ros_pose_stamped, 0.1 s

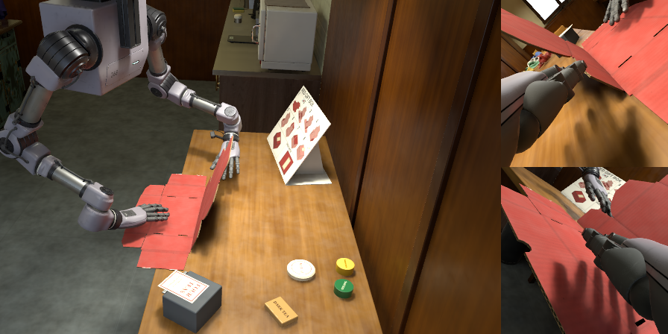R 161 -97 764, 16 35 -92, 46 80 38, 28, tips 56 104 74, 30 143 97, 5 151 105, -20 140 103, -44 123 85. L 310 288 807, 12 -25 -96, -21 94 -27, 29, tips 56 -104 74, 30 -143 97, 5 -153 102, -20 -144 98, -44 -122 85. Base. Camera 885 -1247 1763, -26 84 -49, 95 32 5
right_pose: {position: {x: 0.1608, y: -0.0970, z: 0.7644}, orientation: {x: 0.252, y: 0.948, z: 0.194, w: 0.035}}
right_gripper: {position: 0.0281}
right_thumb: {thumb_x: 0.0559, thumb_y: 0.1039, thumb_z: 0.0744}
right_index: {index_x: 0.0303, index_y: 0.1433, index_z: 0.0965}
right_middle: {middle_x: 0.0050, middle_y: 0.1508, middle_z: 0.1047}
right_ring: {ring_x: -0.0196, ring_y: 0.1402, ring_z: 0.1031}
right_little: {little_x: -0.0444, little_y: 0.1228, little_z: 0.0849}
left_pose: {position: {x: 0.3100, y: 0.2882, z: 0.8067}, orientation: {x: -0.113, y: 0.984, z: -0.131, w: 0.048}}
left_gripper: {position: 0.0288}
left_thumb: {thumb_x: 0.0559, thumb_y: -0.1042, thumb_z: 0.0739}
left_index: {index_x: 0.0303, index_y: -0.1428, index_z: 0.0966}
left_middle: {middle_x: 0.0050, middle_y: -0.1531, middle_z: 0.1021}
left_ring: {ring_x: -0.0201, ring_y: -0.1443, ring_z: 0.0976}
left_little: {little_x: -0.0442, little_y: -0.1217, little_z: 0.0849}
base: {forward: 0.0000, left: 0.0000, turn_left: 0.000}

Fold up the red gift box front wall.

right_pose: {position: {x: 0.1161, y: -0.1173, z: 0.7621}, orientation: {x: 0.220, y: 0.954, z: 0.203, w: 0.037}}
right_gripper: {position: 0.0289}
right_thumb: {thumb_x: 0.0559, thumb_y: 0.1041, thumb_z: 0.0744}
right_index: {index_x: 0.0300, index_y: 0.1430, index_z: 0.0967}
right_middle: {middle_x: 0.0050, middle_y: 0.1527, middle_z: 0.1026}
right_ring: {ring_x: -0.0204, ring_y: 0.1445, ring_z: 0.0979}
right_little: {little_x: -0.0441, little_y: 0.1234, little_z: 0.0845}
left_pose: {position: {x: 0.2767, y: 0.2965, z: 0.8331}, orientation: {x: -0.066, y: 0.992, z: -0.082, w: 0.064}}
left_gripper: {position: 0.0285}
left_thumb: {thumb_x: 0.0558, thumb_y: -0.1044, thumb_z: 0.0740}
left_index: {index_x: 0.0300, index_y: -0.1428, index_z: 0.0966}
left_ring: {ring_x: -0.0197, ring_y: -0.1438, ring_z: 0.0980}
left_little: {little_x: -0.0439, little_y: -0.1215, little_z: 0.0855}
base: {forward: 0.0001, left: -0.0001, turn_left: 0.000}
